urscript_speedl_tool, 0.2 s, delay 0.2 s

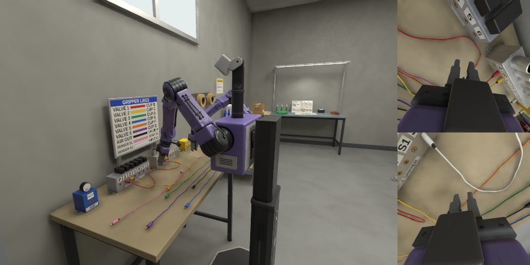R -45 439 1400, -12 98 18, 84 0 55, 19. L -247 437 1138, -32 94 14, -25 -22 94, 20. Base. Camera 521, 0 22 98, 100 2 0

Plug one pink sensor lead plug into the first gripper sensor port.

speedl(in_tool([0.000, 0.000, 0.000, 0.00, 0.00, 0.00]), a=5) # right
rq_move(203) # right
speedl(in_tool([0.000, 0.000, 0.000, 0.00, 0.00, 0.00]), a=5) # left
rq_move(200) # left
set_base([-0.108, -0.004, 0.38])
